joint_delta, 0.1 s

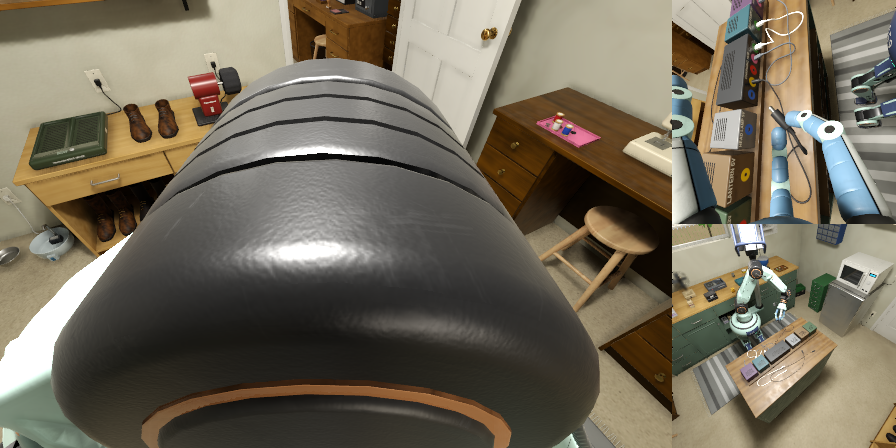R joints -65 21 119 -44 78 -48, 255 216 1025, 36 -66 -67, -63 36 -69, 70, tips 0 -107 132, 14 3 148, -8 -2 142. Torso joints 278. Base. Camera 43 176 1527, 60 -28 -75, -43 -90 0

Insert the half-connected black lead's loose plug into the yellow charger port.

R464509500476486456485i486497493m515500492 B500500500
